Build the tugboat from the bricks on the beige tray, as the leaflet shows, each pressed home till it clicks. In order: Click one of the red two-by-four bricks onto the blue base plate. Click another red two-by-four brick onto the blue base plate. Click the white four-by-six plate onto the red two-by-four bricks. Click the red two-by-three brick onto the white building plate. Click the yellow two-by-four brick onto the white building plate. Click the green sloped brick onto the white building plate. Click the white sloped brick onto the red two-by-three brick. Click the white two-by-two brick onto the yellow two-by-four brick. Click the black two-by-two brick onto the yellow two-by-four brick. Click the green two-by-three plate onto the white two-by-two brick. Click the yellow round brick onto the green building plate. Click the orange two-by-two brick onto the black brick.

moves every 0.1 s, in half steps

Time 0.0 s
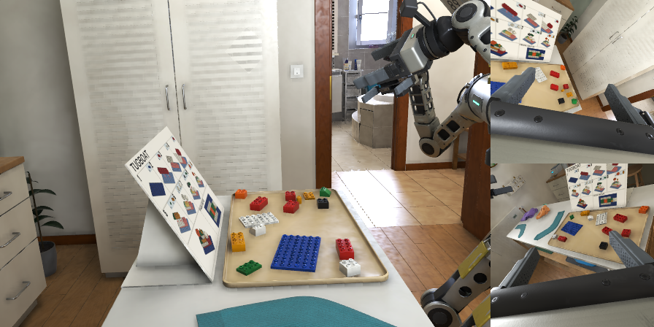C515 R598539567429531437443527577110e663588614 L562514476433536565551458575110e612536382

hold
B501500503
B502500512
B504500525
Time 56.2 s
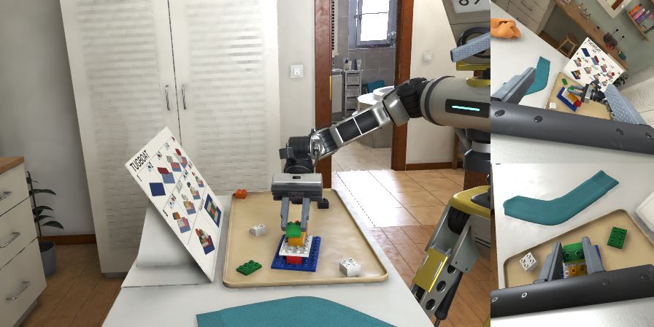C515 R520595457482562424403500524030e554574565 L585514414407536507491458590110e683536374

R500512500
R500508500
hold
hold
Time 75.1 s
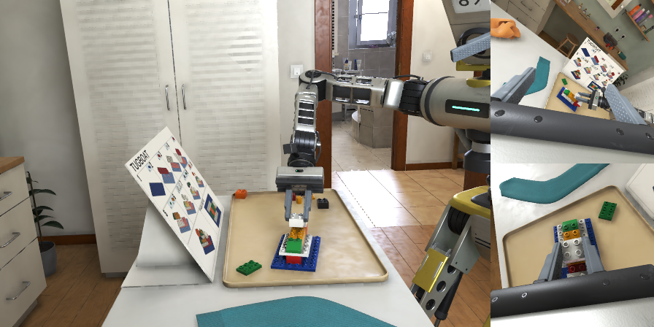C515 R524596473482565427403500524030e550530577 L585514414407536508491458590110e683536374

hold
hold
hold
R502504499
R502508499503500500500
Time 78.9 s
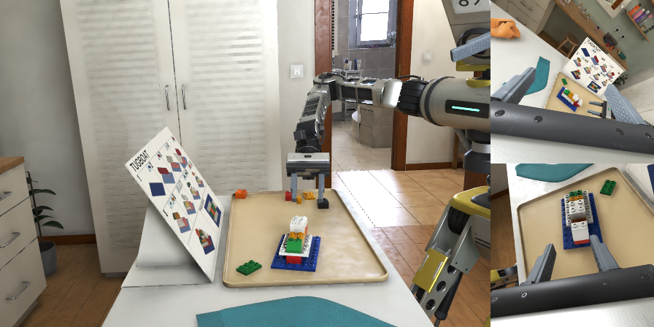C515 R534593498487564424401500517054e568535603 L585514414407536508491457590110e684536374

R534516590499490498500
R535516592498492501500
R535514592498492501500
R534516590499490498500
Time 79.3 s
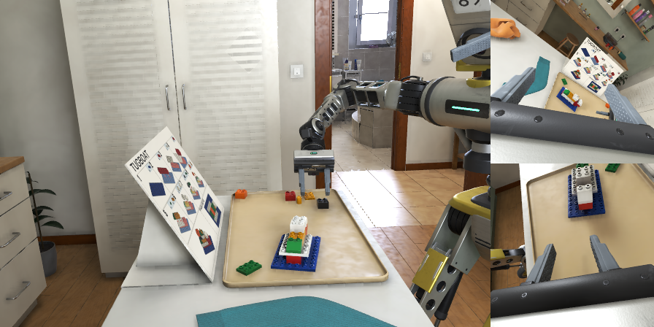C515 R542596518492563423401500510054e588541616 L585514414407536508491457590110e684536374

R534518587499490498500
R531522582497492500500e583522522
R528524572497494500500
R519526551500496500500
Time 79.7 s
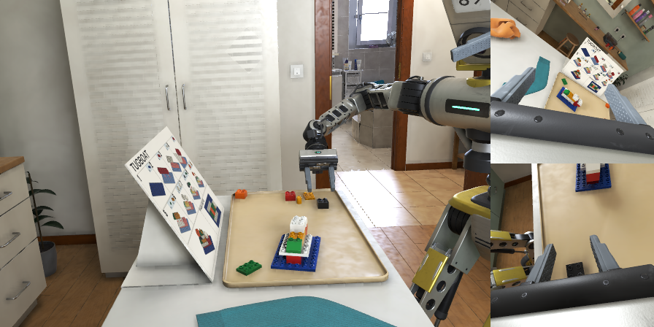C515 R549600535496561421400500504054e606546621 L585514414407536508491457590110e683536374

R512524531502496499500
R505516516
R500508507
R500504500
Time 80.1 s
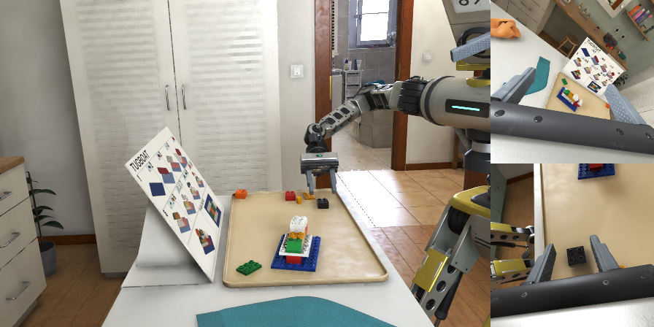C515 R551604540498561421400500503054e609546621 L585514414407536508491458590110e683536374

hold
hold
hold
R500514500
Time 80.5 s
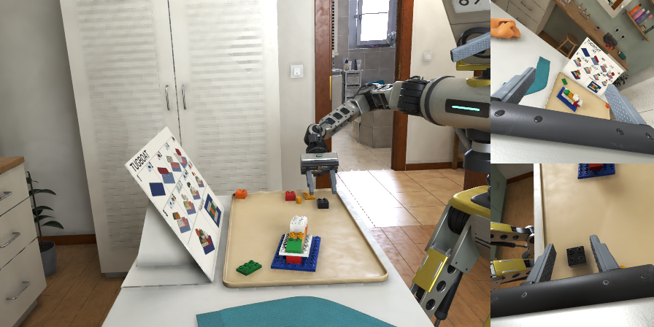C515 R551604539498562421400500503054e608546621 L585514414407536508491458590110e683536374

R500528503e483490498
R498534501e476482498
R498530501e478486497
R500520500e486492498
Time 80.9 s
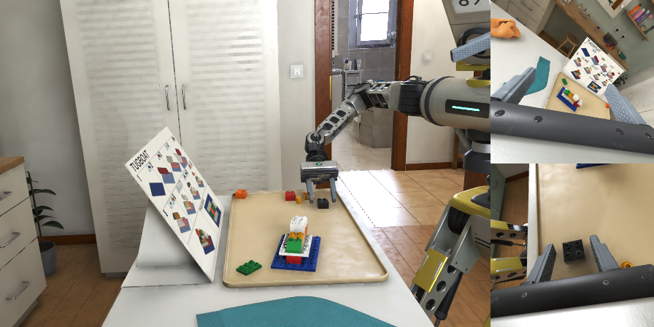C515 R551611540498561421400500503054e604544621 L585514414407536508491458590110e683536374

R500510500e492494499
Re497498500
hold
hold
R500500500500500500460
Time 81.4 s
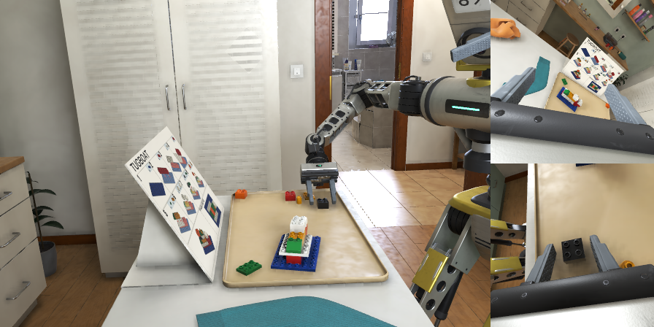C515 R551612540498562421400500503054e603543621 L585514414407536508491458590110e683536374

R500500500500500500460
R500500500500500500460
R500500500500500500490
R500500500500500500490
R500500500500500500490
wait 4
R499488498
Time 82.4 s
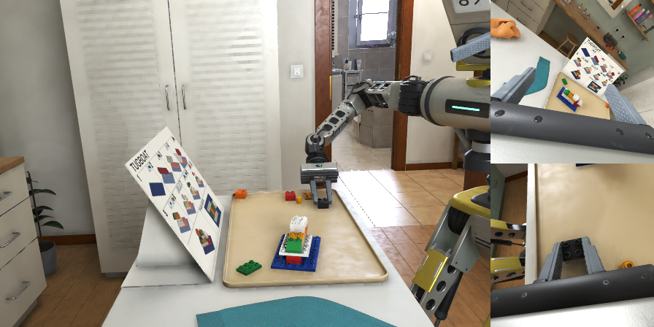C515 R551612540498562421400500503030e603543621 L585514414407536508491458590110e683536374

R497476492
R491468475500502500500
R483464452500504500500
R474464427500506500500
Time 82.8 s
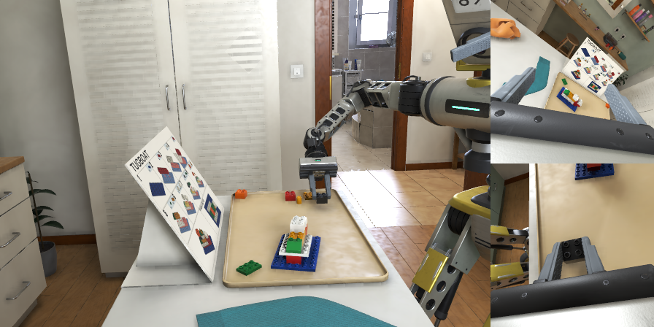C515 R549605534497562421400500504030e601542620 L585514414407536508491458590110e683536374

R466466410500508500500
R464468404500508500500
R466470403498508501500
R464470401498508501500
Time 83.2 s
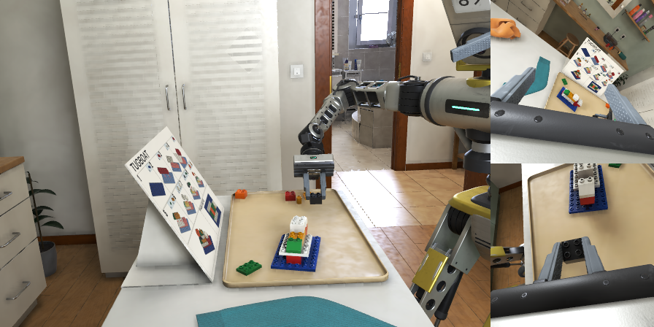C515 R541598514493562422400500509030e583541613 L585514414407536507491458590110e683536374

R463468402500510500500
R463468402500510500500e418476432
R464470404500508500500e421468427
R462470405500508500500e429466421
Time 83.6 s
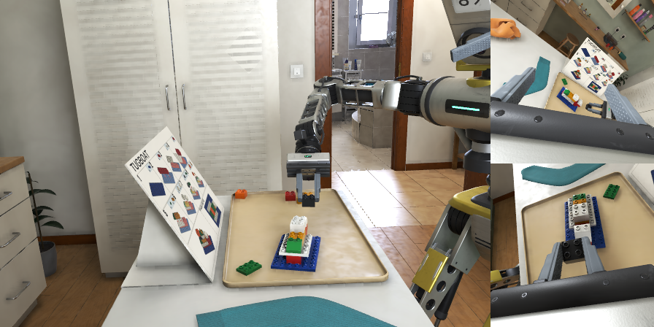C515 R533591492488562422401500515030e564536599 L585514414407536507491458590110e683536374

R464472404500510500500
R464478407500510500500
R467486414498508501500
R473502432498506501500
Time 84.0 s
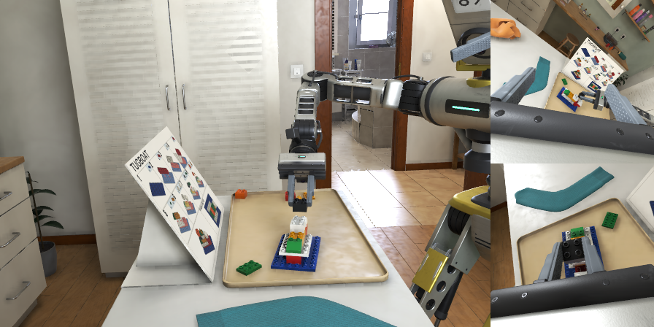C515 R525587471484561423402500521030e551531580 L585514414407536507491458590110e684536374

R479516453500504500500
R487520477
R495520494500502500500
R498516501
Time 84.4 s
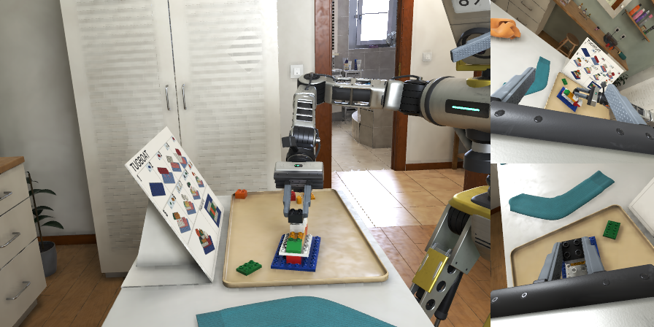C515 R522590465482561423403501523030e548532573 L585514414407536507491458590110e683536374

R498512501
R498506501
hold
hold
hold
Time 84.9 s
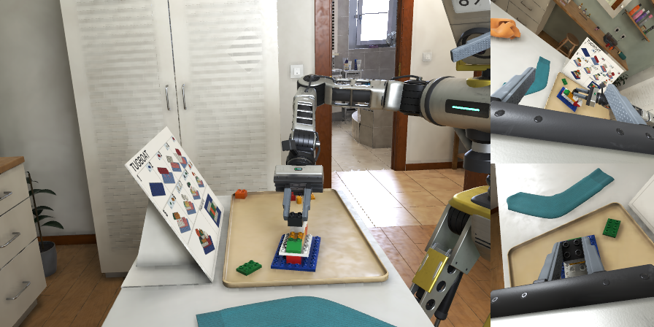C515 R522592465482561423403501523030e548533573 L585514414407536508491458590110e683536374

hold
R500506500501500502500
R499512498
R500516497
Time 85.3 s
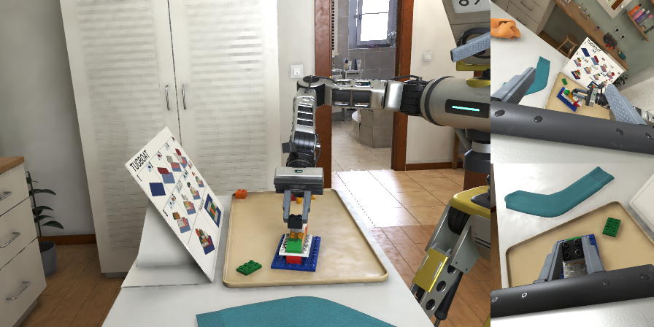C515 R522593465481562423403500523030e548534573 L585514414407536508491458590110e683536374

R500516500e498502494
R501516502
R501516502
R501514502
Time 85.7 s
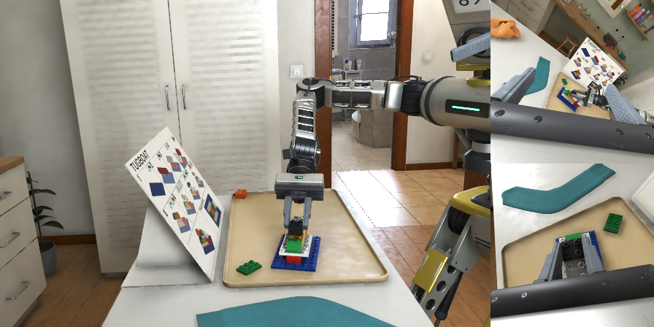C515 R523597465482562423403500523030e547535572 L585514414407536508491458590110e683536374

R498508501
R498506501
R500508500
R500512500502502499500
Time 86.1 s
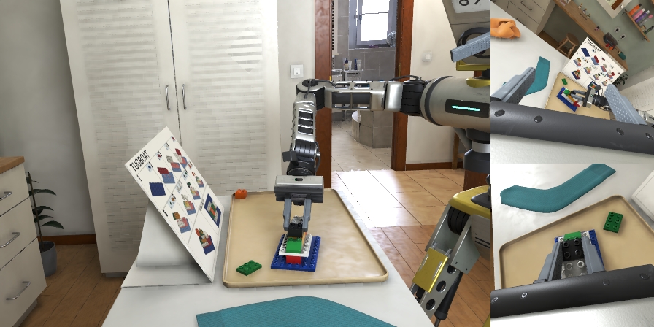C515 R522598465481561423403500523030e547536572 L585514414407536508491458590110e683536374

R500516500
R500520500504500499500
R500522500
R501524502
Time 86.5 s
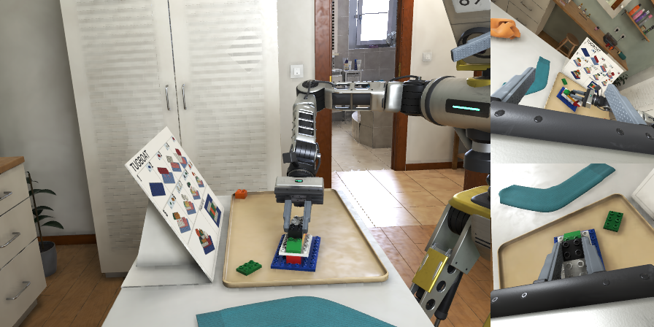C515 R522599465481561423403500524030e547537572 L585514414407536508491458590110e683536374

R501526502
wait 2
R500520500
R500512500503500498500
R500508500
R500504500502500499500
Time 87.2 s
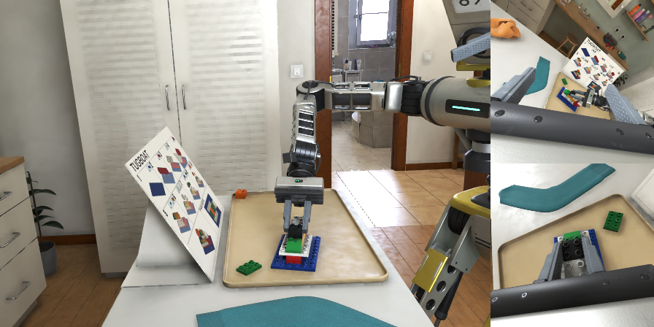C515 R522599465481561423403500524030e547537572 L585514414407536508491458590110e683536374

hold
hold
R500504500502500499517
hold
hold
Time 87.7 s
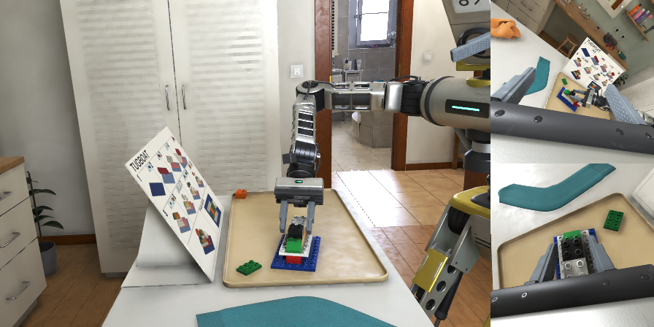C515 R522600465481562424403500524047e547537572 L585514414407536508491458590110e683536374

hold
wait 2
R500490500500500500507
R499478498
R489470496504506499500e500476493
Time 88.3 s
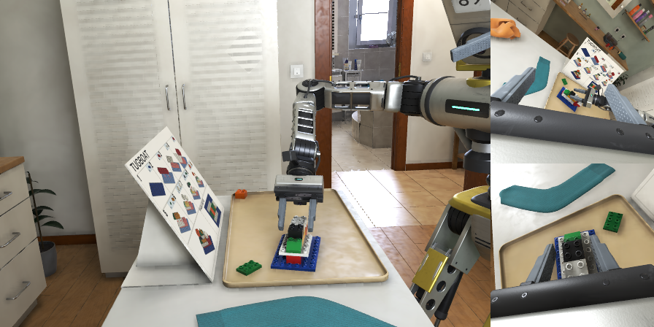C515 R522597465481562424403500524054e547536572 L585514414407536508491458590110e683536374

R477468490509512498500e497470482
R464478482512518496500
R455492477515524493500
R450508478518528494500
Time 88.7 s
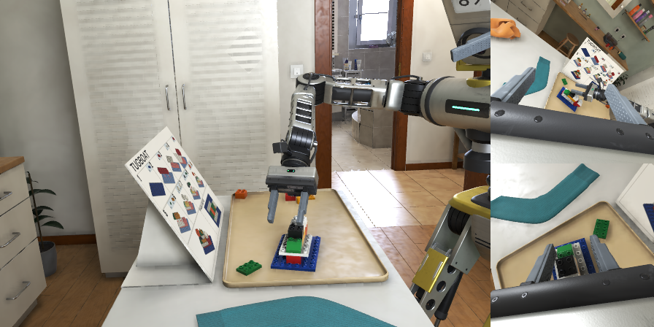C515 R515593461474569433407501536054e546531565 L585514414407536507491458590110e684536374

R449514476518528494500
R449520476517528492500
R450520478515528491500
R450520478515528491500
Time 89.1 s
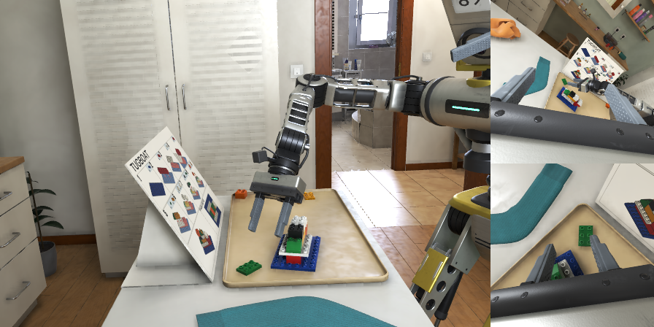C515 R503597456466579449417500556054e544531550 L585514414407536507491458590110e684536374

R450520478515526491500
R460522480513522490500
R469524486510518493500
R480522490505512496500
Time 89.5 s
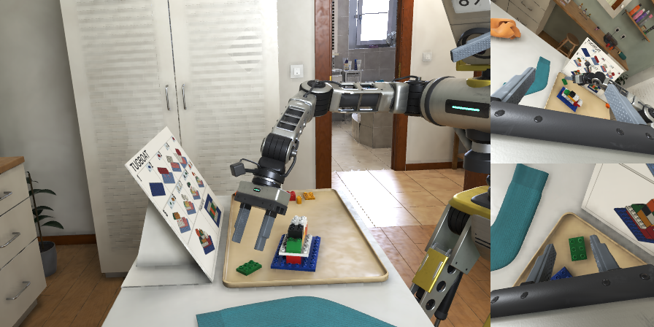C515 R494602452465586463428500569054e544535535 L585514414407536507491458590110e684536374

R491518495502506499500
R494512499
R497508500
R500504500500500500500
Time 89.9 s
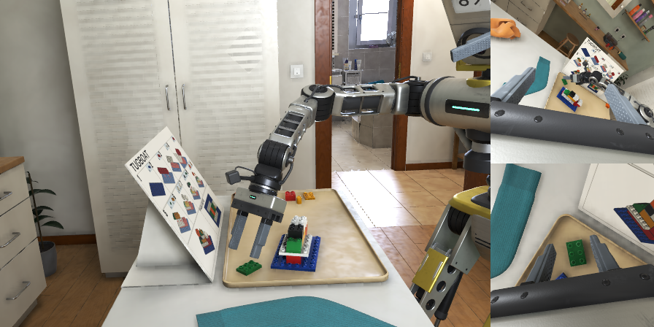C515 R493605452465587464430500571054e545537533 L585514414407536508491458590110e684536374

R500502500
hold
hold
hold
R501516502
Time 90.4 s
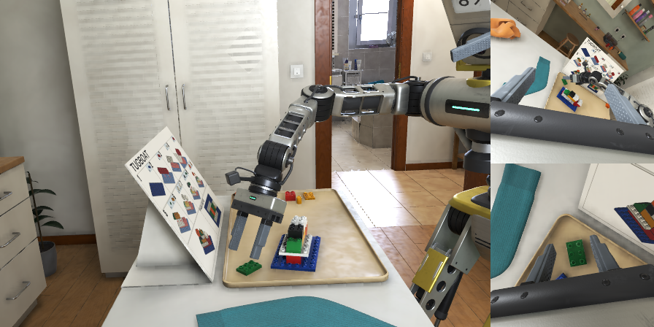C515 R493605452465587465430500571054e545538532 L585514414407536508491458590110e684536374

R501534502
R500540500
R500536500
R500522500501500502500
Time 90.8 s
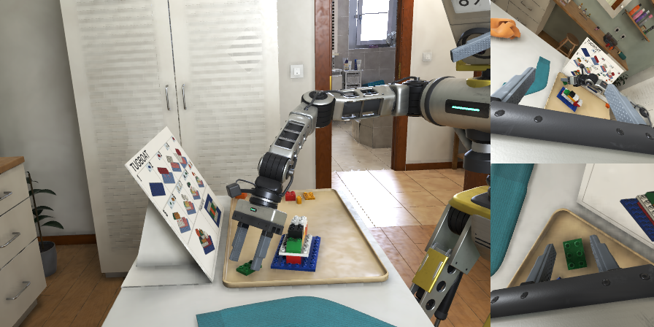C515 R493612452465587465430501571054e545542531 L585514414407536508491457590110e683536374

R500512500
hold
hold
hold
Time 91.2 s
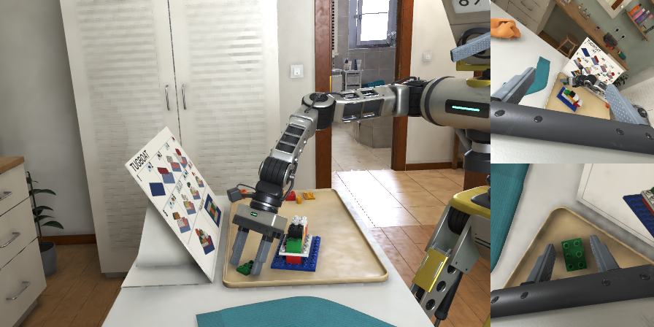C515 R493614452464587465430500571054e545543531 L585514414407536508491458590110e684536374

R502498499500500500460
R502500499500500500460
R500500500500500500460
R500500500499500498469
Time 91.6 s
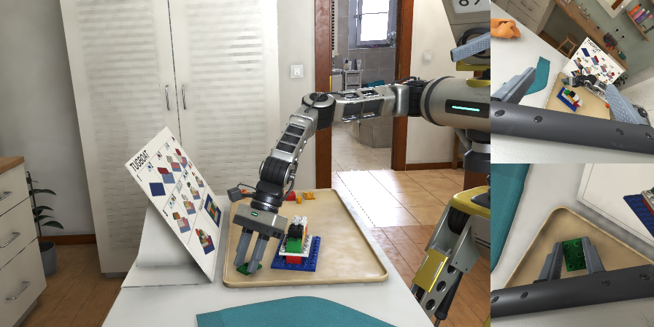C515 R493614452464587465430500571031e545542531 L585514414407536508491458590110e684536374

R500500500
R500500500500500500500
R500500500e502490499
hold
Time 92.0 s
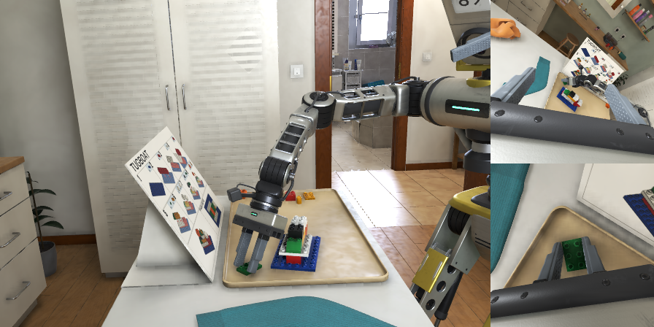C515 R493614452464587465430500571031e545542531 L585514414407536508491458590110e683536374

hold
hold
R501490502
R504478502500498500500
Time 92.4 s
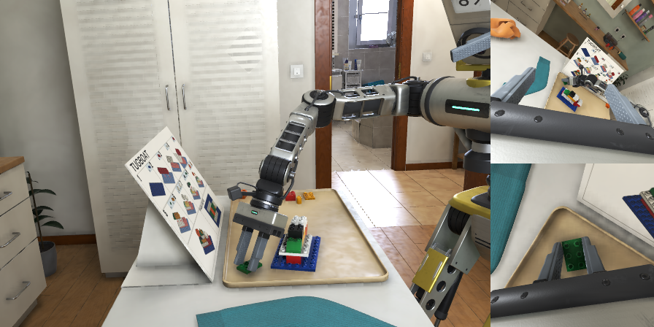C515 R493612452464587465429500571031e545541531 L585514414407536508491458590110e683536374

R513462510500492500500
R527450519500486500500
R542442531500478500500
R555440539502470499500
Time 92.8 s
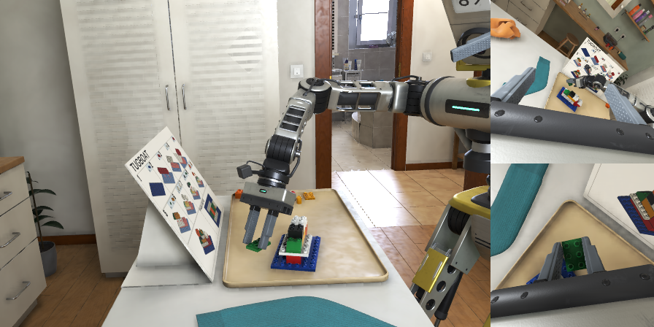C515 R500601457469586460421499561031e544533540 L585514414407536508491457590110e683536374

R563438542500468497500
R564440544500468497500
R564444544500466500500
R561452544500466500500
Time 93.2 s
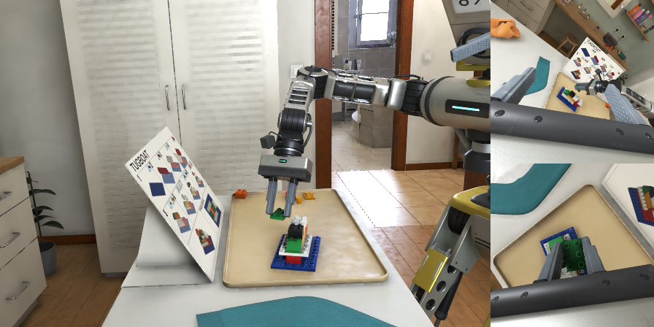C515 R515588466479586454408499540031e545526558 L585514414407536508491457590110e683536374

R555472539500470497500
R547496532500476497500
R533520523502484499500
R520534513500490500500
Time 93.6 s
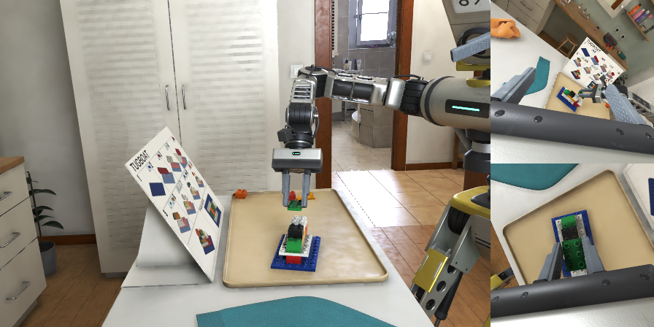C515 R524589472488587452403500525031e547526568 L585514414407536508491458590110e683536374

R509530505e500508503
R501520502
R500514500
R500512500
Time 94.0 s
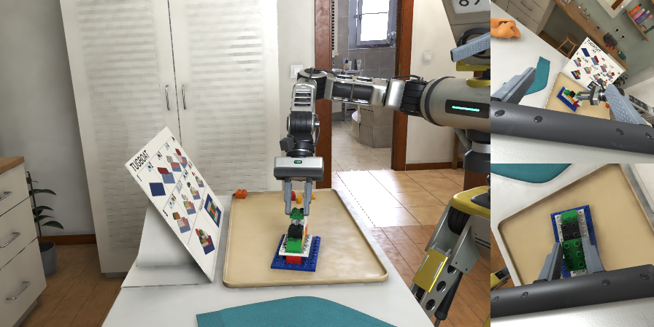C515 R524593473488586451403500524031e547528568 L585514414407536508491458590110e684536374

hold
hold
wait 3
R500504500
R500506500502500499500
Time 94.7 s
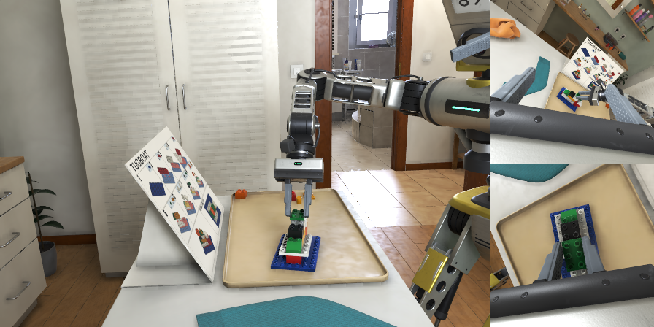C515 R524594473488587451403500524031e547528568 L585514414407536508491458590110e684536374

R498508501
R500506500
R500506500
R500508500
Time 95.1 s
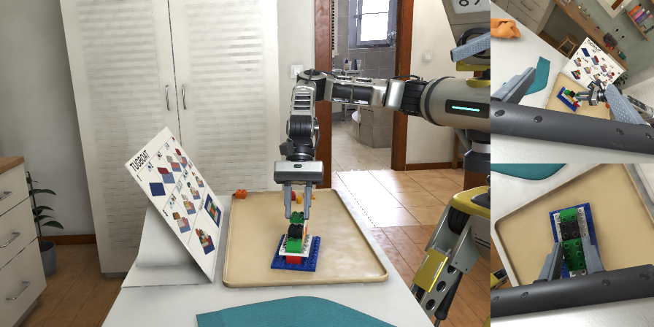C515 R524595473489587452403500524031e547529567 L585514414407536508491458590110e684536374

R500510500
R500514500
R500518500502500499500
R498522501504500499500
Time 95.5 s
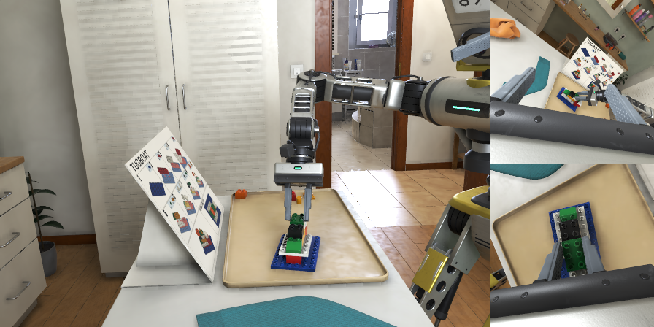C515 R524596473489587452403500524031e547530567 L585514414407536508491458590110e684536374

R500522503
R500524503
hold
hold
R500516500
